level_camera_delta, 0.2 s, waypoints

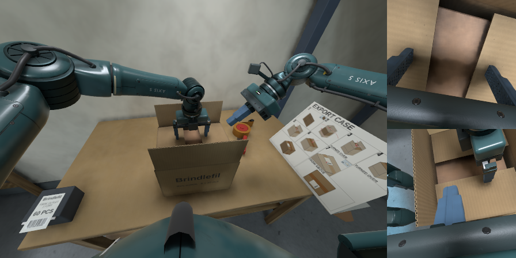R 121 250 325, -70 71 -10, -14 -1 99, 0. L -7 374 393, -1 99 13, 99 -1 15, 110. Base. Head -4 41. Camera 599, 0 66 75, 100 0 0

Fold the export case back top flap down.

R502488453500500500501 L500502501500500500500
